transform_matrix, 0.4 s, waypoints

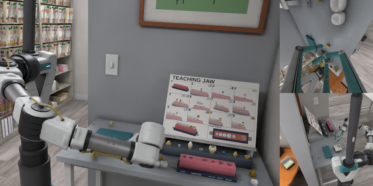R 571 -80 33, -47 61 -64, -42 -79 -44, 41, tips 0 -20 200, -34 -20 146, -17 10 200. Camera 881 -980 579, -28 92 -28, 95 31 6
matrix: 0.774 -0.425 -0.470 0.571 -0.066 -0.792 0.607 -0.080 -0.630 -0.438 -0.641 0.033; gripper: 0.041; thumb: 0.000 -0.020 0.200; index: -0.034 -0.020 0.146; middle: -0.017 0.010 0.200

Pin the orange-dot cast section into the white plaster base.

matrix: 0.775 -0.402 -0.487 0.567 -0.048 -0.807 0.589 -0.073 -0.630 -0.434 -0.645 0.006; gripper: 0.040; middle: -0.017 0.010 0.199
